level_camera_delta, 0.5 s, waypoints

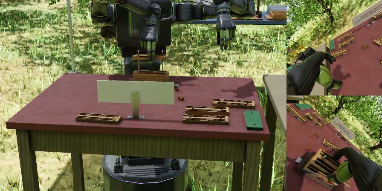R 34 468 1948, -3 100 -1, -16 -1 -99, 51, tips 15 12 125, 23 78 125, 6 78 126, -10 43 56, -22 42 51. L 345 402 1860, -3 100 0, -9 -1 100, 69, tips 15 -4 125, 24 -89 125, 6 -89 125, -10 -40 66, -21 -39 59. Base. Camera 616, -1 32 95, 100 2 0

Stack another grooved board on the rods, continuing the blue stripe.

R500566500500500500485t502523497i499490498m499488497r500500500l500500500 L500500500500500500501t500500500i500500500m500499500r500500500l500500500 B500500500
